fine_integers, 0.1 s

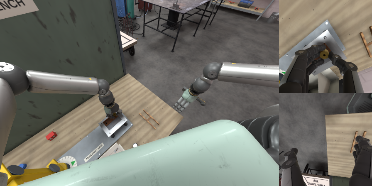R 375 -421 216, 15 -8 -99, -48 87 -14, 126, tips 0 -86 138, 23 85 140, 0 85 140, -23 84 140. L 448 67 139, -1 0 -100, -22 -98 1, 19, tips 0 16 144, 23 -8 143, 0 -21 147, -23 -9 144. Base. Camera 123 -23 835, 54 -16 -83, -28 -96 0
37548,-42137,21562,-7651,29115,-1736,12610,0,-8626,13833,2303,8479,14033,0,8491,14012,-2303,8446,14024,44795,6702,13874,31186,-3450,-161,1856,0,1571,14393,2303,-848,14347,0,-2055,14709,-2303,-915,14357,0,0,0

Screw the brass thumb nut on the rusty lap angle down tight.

37555,-42141,21548,-7654,29123,-1737,12610,0,-8664,13824,2303,8523,13995,0,8483,14012,-2303,8506,14044,44752,6825,13892,29430,-10955,-119,370,0,324,13802,2303,-880,14353,0,-545,14202,-2303,-905,14361,-5,11,2
